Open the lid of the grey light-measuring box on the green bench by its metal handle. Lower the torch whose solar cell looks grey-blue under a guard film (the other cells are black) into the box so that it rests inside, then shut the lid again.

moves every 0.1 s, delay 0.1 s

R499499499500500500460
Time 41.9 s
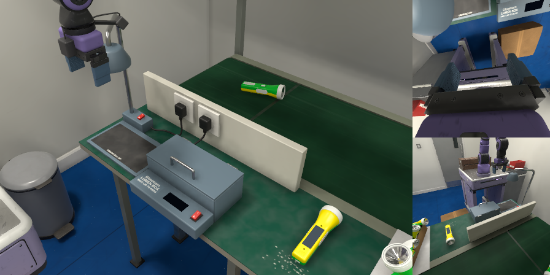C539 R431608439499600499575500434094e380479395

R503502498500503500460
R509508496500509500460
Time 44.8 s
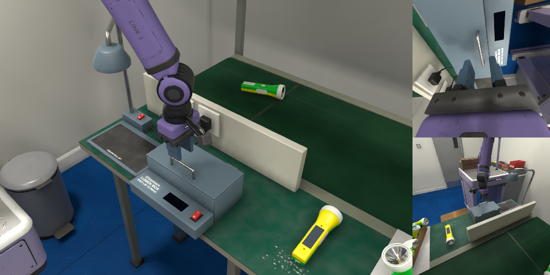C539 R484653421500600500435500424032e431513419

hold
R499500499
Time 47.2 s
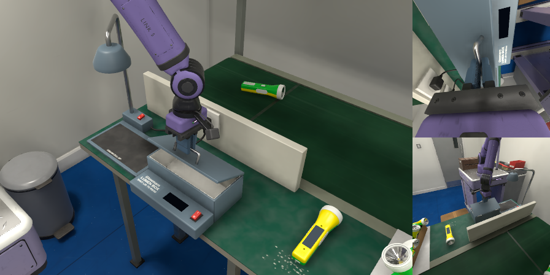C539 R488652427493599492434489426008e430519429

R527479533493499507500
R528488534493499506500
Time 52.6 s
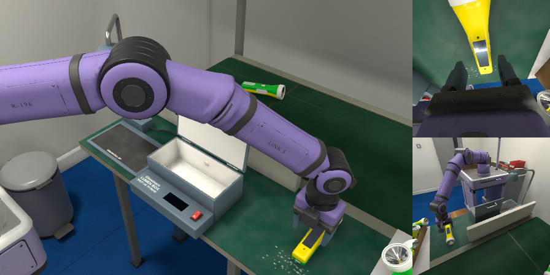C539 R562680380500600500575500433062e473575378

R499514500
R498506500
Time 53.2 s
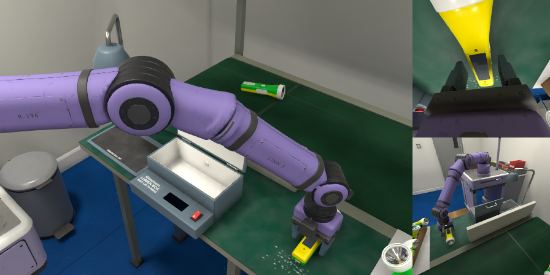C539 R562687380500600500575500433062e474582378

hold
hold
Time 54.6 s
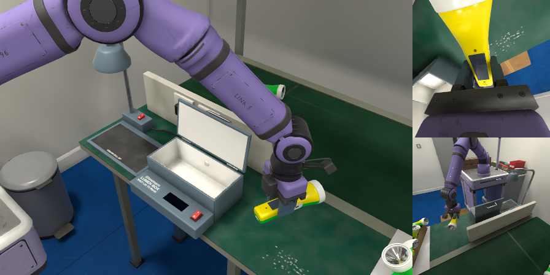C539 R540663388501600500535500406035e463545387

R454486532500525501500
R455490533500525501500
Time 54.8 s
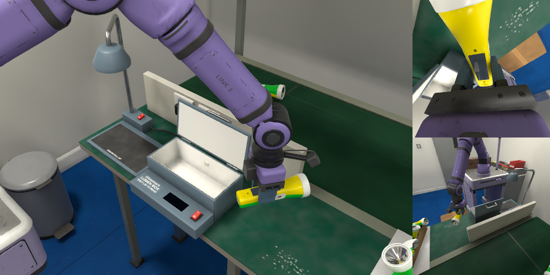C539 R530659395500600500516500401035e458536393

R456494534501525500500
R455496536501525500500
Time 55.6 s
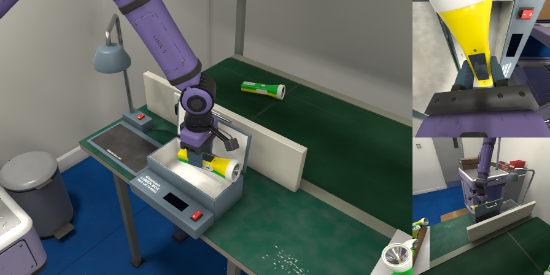C539 R494661425500600500445500416035e438523422

R479511519500511500500
R486508513500504500500
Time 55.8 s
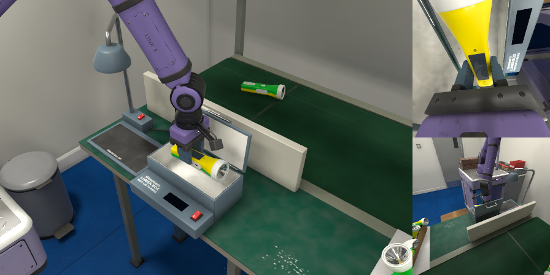C539 R489664430500600500436500424035e435524428

R493504507
hold
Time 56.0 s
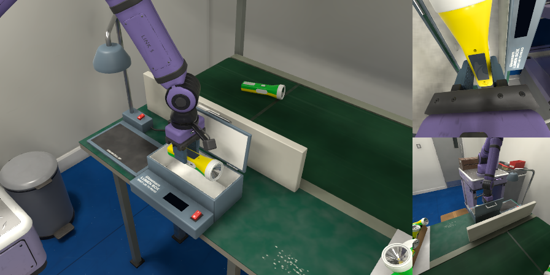C539 R486665432500600500434500425035e434525431

hold
R499498499
hold
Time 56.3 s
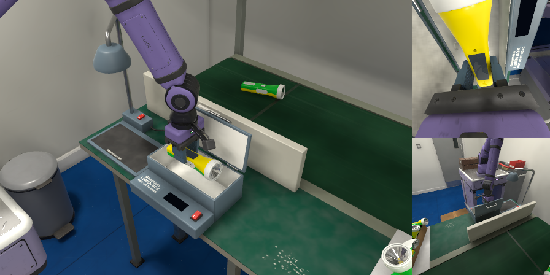C539 R486665432500600500434500425035e434525431

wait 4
R500508499
R500519499
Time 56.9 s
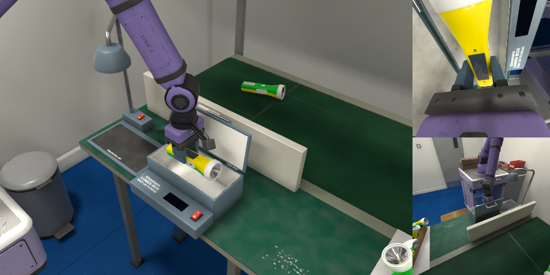C539 R486665432500600500434500425035e434525431

R500528500
R500531500
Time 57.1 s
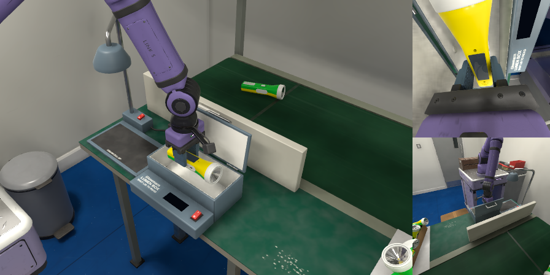C539 R486670432499600500434500425035e436528431

R499529500
R499526499
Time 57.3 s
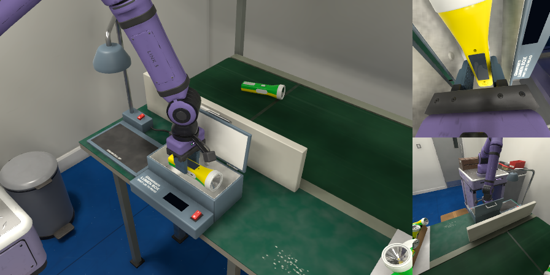C539 R487677432499600500434500424035e440533432

R499518500
R499511500
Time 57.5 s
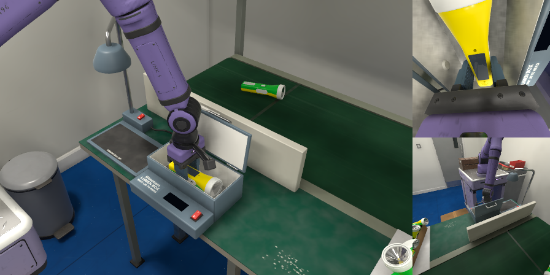C539 R487683432499600500434500424035e443538432

hold
hold
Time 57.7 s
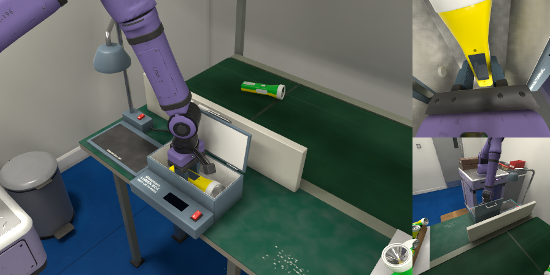C539 R487685432500600500434500425035e444540432

hold
R499499500500500500500
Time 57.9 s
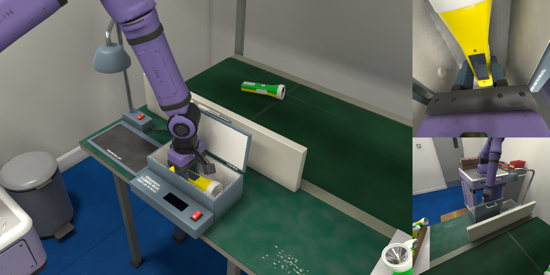C539 R487686432500600500434500425035e444540432

hold
hold
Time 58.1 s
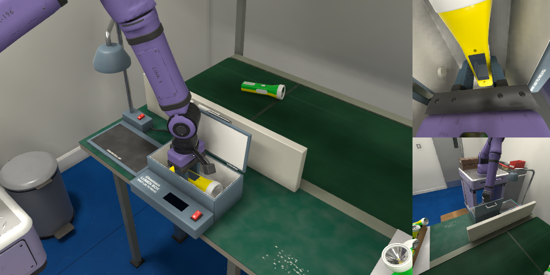C539 R487686432500600499434500424035e444540432

hold
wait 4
R499499500500500500510
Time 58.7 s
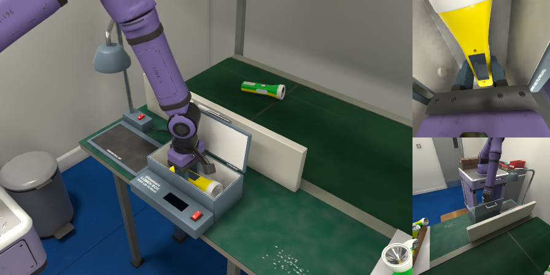C539 R487686432500600499434500424035e444540432

R499499500500500500509
hold
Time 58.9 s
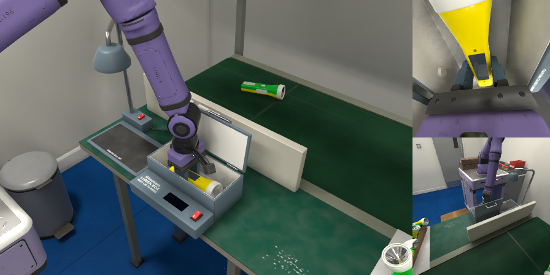C539 R487686432500600499434500424045e444540432

R499492499
R499483499501500501500
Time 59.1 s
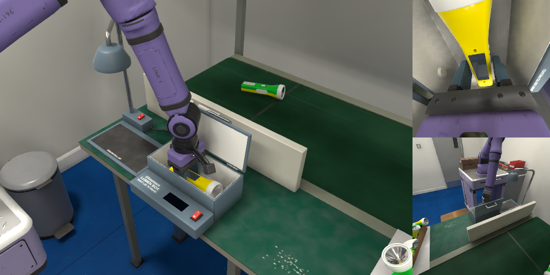C539 R487686433500600499434500424044e444540432

R499469500
R500457500
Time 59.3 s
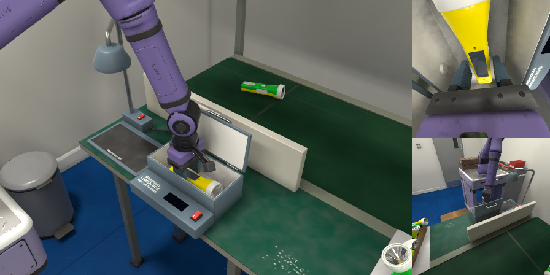C539 R486682432500600500434500424044e443537432

R500448500499500500500
R500444500497500502500
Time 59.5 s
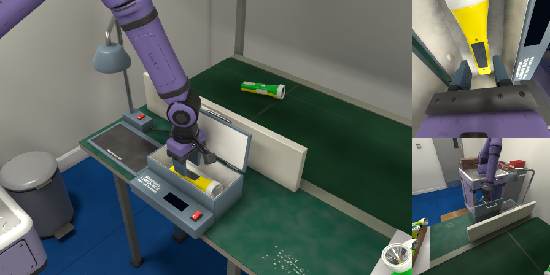C539 R487674432500600500434500424044e439531431

R501442502495500504500
R503442502493500506500
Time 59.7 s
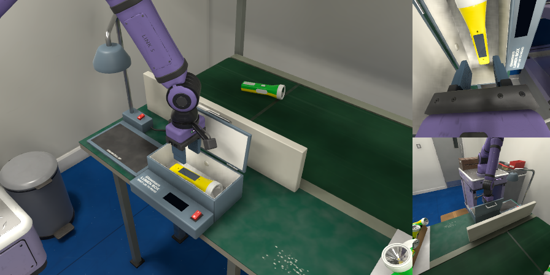C539 R487662432499600499434498425044e432523432

R508445505492500507500
R514447510492500507500
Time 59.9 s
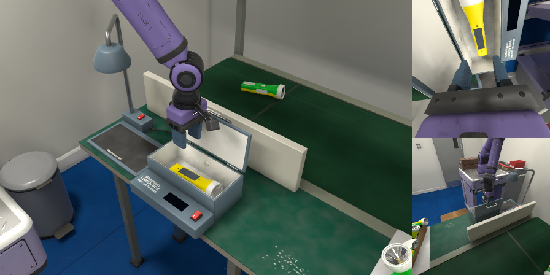C539 R488650433494600494435492425044e425518434

R524461518492500507500
R534478527492500507500
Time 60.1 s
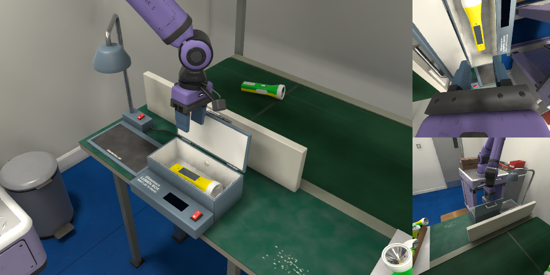C539 R490638435489599488435484426044e421516436

R536496532492500507500
R533506531493500506500
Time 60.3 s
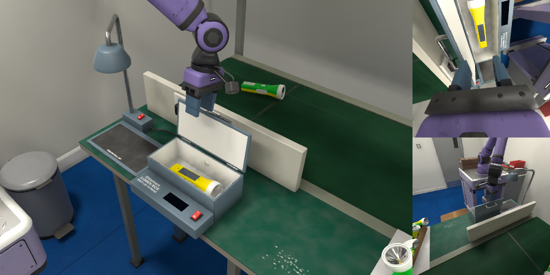C539 R498633440484597483436477427044e423521439

R524510525495500504500
R516509517497500502500
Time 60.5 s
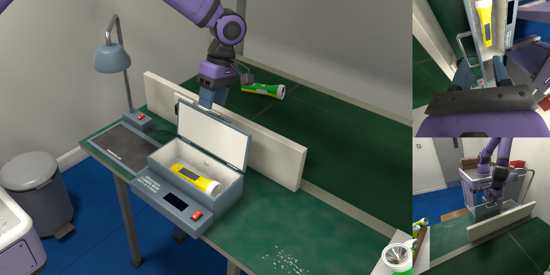C539 R505634447480595477437470428044e428530443

R508505509499500501500
hold
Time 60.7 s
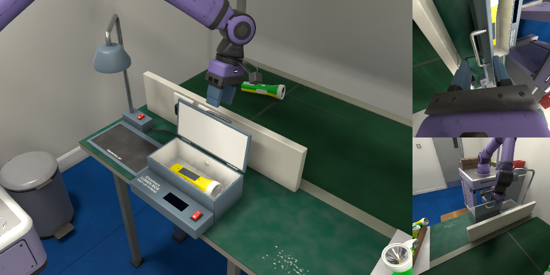C539 R509636451478594475438467429044e431536445

hold
R499500500500500500480
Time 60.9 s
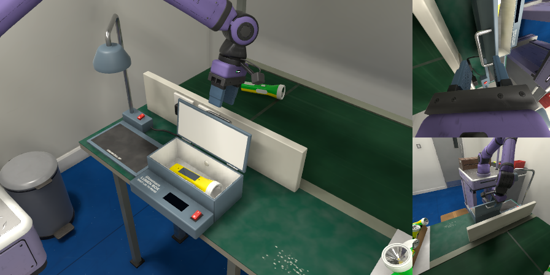C539 R510637452477594474438466429044e432538445

R498507499
R496516497
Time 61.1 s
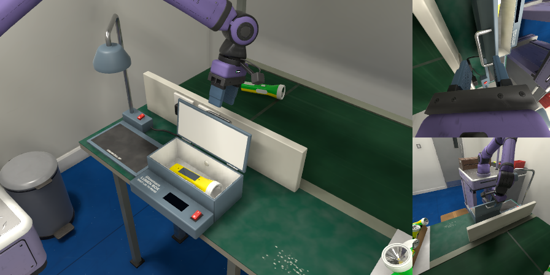C539 R510637452477594475438466429039e432538446

R495521495
R494521494
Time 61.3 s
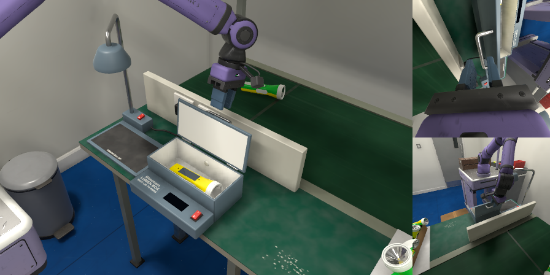C539 R509640452477594474438466429024e433539446

R494516494
R494510495
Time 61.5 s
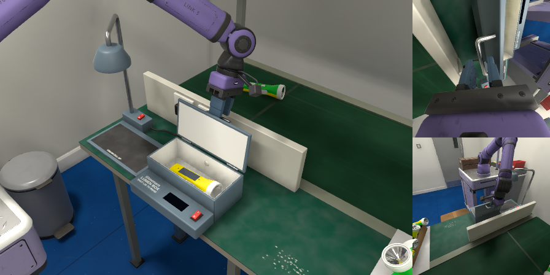C539 R508645450477594474438466429024e433541446

R496505497
hold
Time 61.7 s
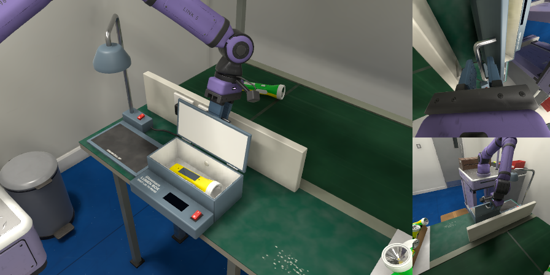C539 R507648449477594474438466429024e434541447

hold
hold
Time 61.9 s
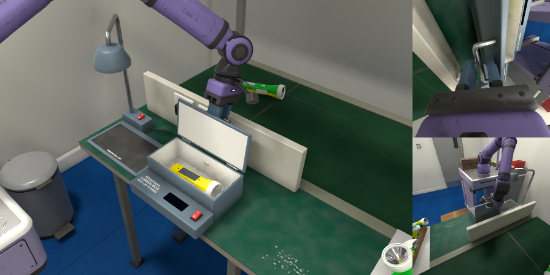C539 R507648449477594474438466429024e434542447

R499499500500500500482
hold
hold
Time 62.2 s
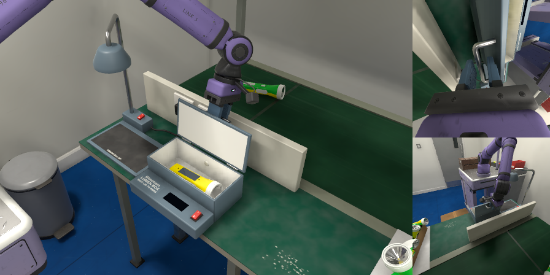C539 R507648449477594474438466429023e434542447

hold
R497497497501499499500
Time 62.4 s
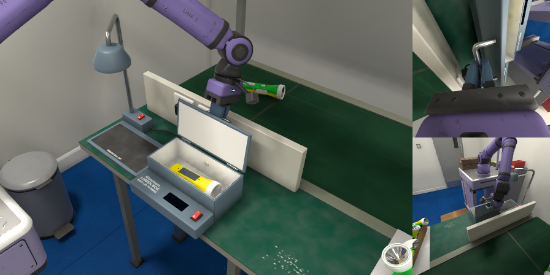C539 R507648449477594474438466430008e434542447

R493494492502499498500
R486492484504499497500
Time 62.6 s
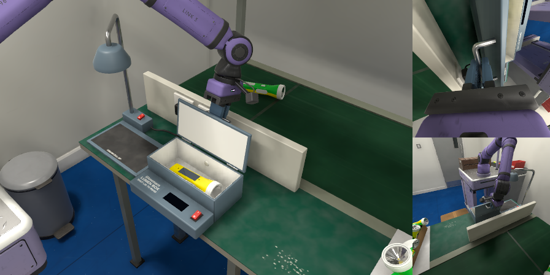C539 R507648449478594475437466430008e433541447

R477491474506499495500
R471495466507499494500
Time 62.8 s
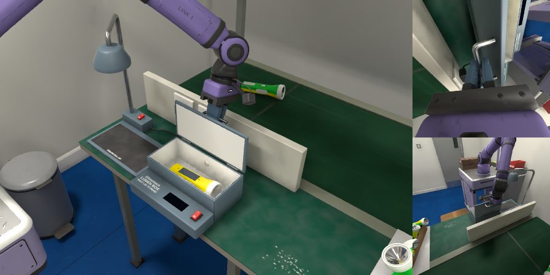C539 R504647446480595478437470429008e431536445

R468503463507499493500
R469513463507499492500
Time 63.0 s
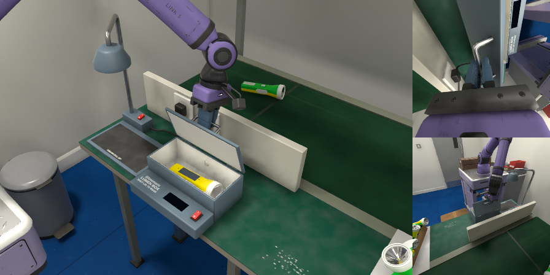C539 R498646439484597483435477427008e428528441

R471522467508499493500
R477526473507499494500
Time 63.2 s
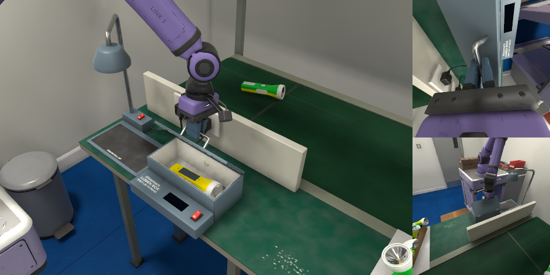C539 R491649431490599489434485426008e427522436

R483526480506500495500
R489521487504500496500
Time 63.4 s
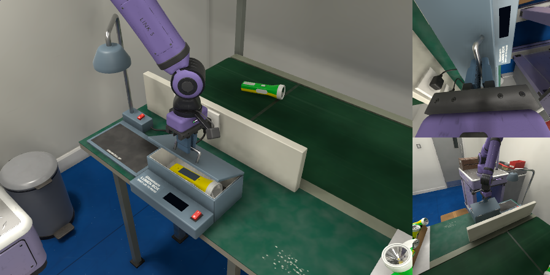C539 R486656426494600494434492425008e430520430

R493515492503500497500
R496509495
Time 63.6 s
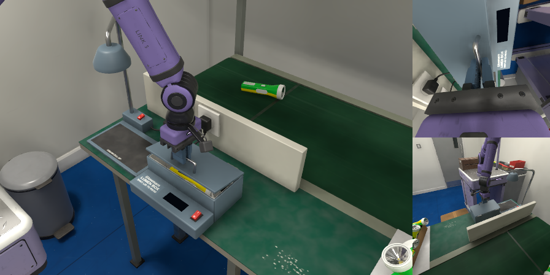C539 R484661423498600498434497425008e433520427

R497505497501500499500
R498502498
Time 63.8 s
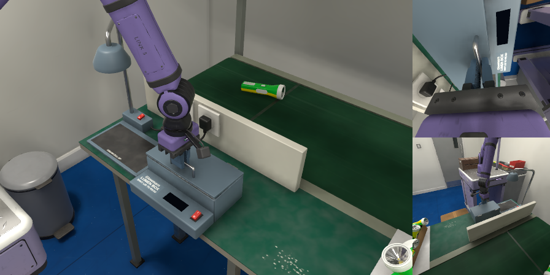C539 R483663422499600499434499425008e435521424

R499501498
R499501498
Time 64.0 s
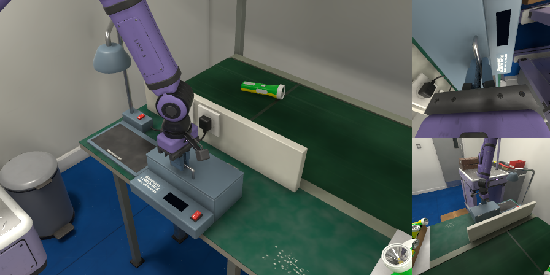C539 R483664422500600500434500425008e436521423

hold
R498501497
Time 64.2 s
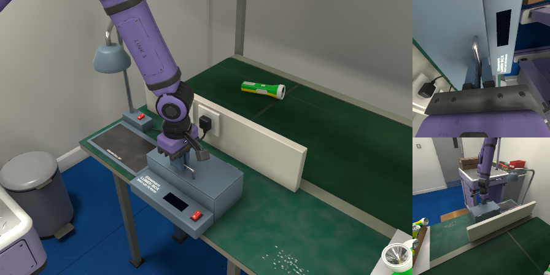C539 R483664422500600500434500425008e436521423

R498502497
hold
hold
R499499500500500500500
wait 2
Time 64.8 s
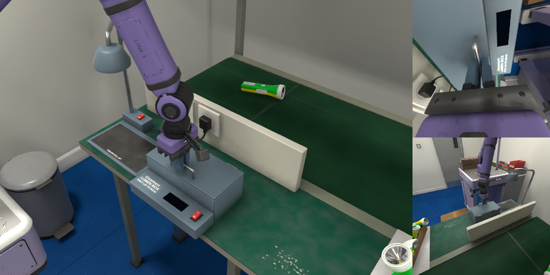C539 R483664422501600500434501425008e436521423

hold
hold
R499499500500500500500
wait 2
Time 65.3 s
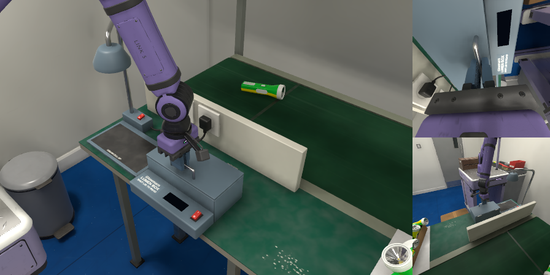C539 R483664422501600500434501425008e436521423

hold
R499499500500500500540
R499499500500500500540
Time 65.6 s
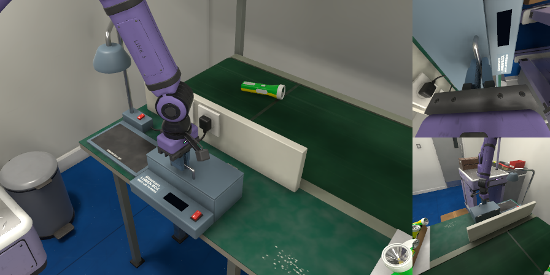C539 R483665422501600500434501425011e436521423

R499498500500500500540
R499499500500500500540
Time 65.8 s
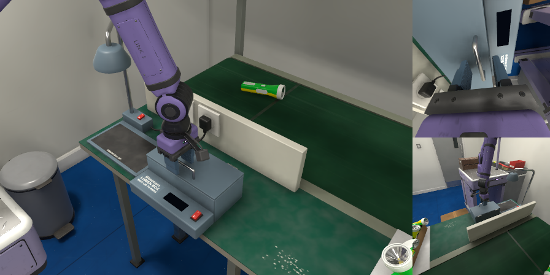C539 R483664422501600500434501425048e436521423

R499499500500500500539
hold
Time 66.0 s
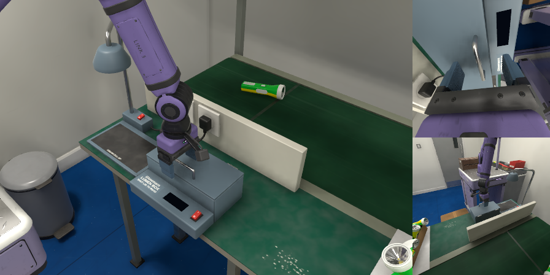C539 R483664422501600500434501425088e436521423

R499498500
R499492499500500501500
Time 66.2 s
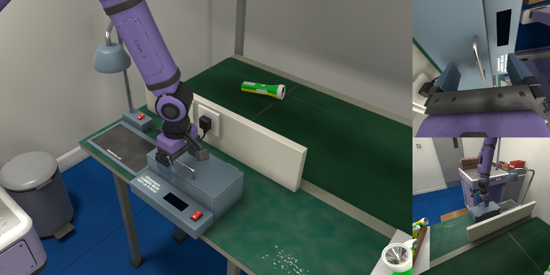C539 R483664422501600500434501425094e436521423

R498483497
R497471495
